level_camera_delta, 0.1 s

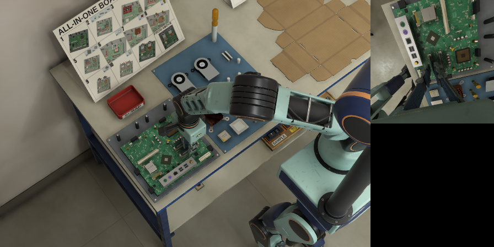R -12 1463 688, 0 100 0, -61 0 79, 13. Base. Camera 1521, -2 88 47, 100 2 0

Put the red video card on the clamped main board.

R507483511500491500500 B500500500
